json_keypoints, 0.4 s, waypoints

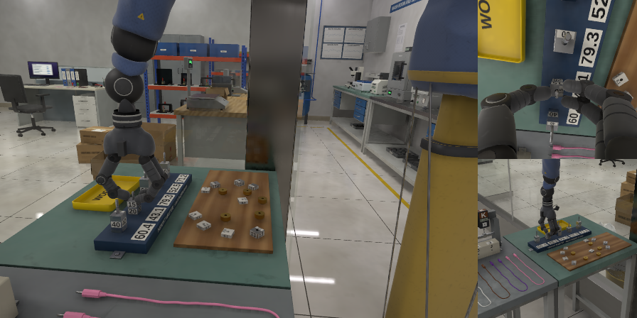R -32 -1000 60, 0 0 -100, 14 99 0, 16, tips 0 -21 159, 15 18 160, -15 18 160. Base. Camera 629 -837 373, -94 12 -31, 12 99 3
{"arm": {"points": [-32.4, -999.1, 180.2, -34.6, -1017.6, 60.3, -29.5, -981.6, 60.2], "thumb": [0.0, -21.1, 158.8], "index": [15.2, 17.9, 160.4], "middle": [-15.2, 17.9, 160.3]}, "base": [0.0, 0.0, 0.000]}

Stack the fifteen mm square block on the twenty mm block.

{"arm": {"points": [-32.6, -999.1, 179.6, -35.0, -1019.4, 59.7, -29.5, -980.2, 59.5], "thumb": [0.0, -23.1, 158.7], "index": [15.2, 19.9, 160.4], "middle": [-15.2, 19.9, 160.4]}, "base": [0.0, 0.1, 0.000]}
